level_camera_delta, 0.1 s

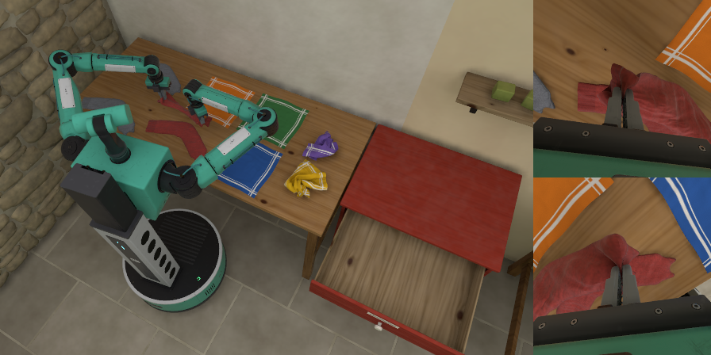R -365 1453 1214, 0 100 -1, 49 -1 -87, 3. L -575 1453 1376, 0 100 0, 99 0 -12, 4. Base. Camera 2385, -3 85 52, 100 4 0

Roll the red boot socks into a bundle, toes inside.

R494506505500500500497 L496505504500500500497 B500500500
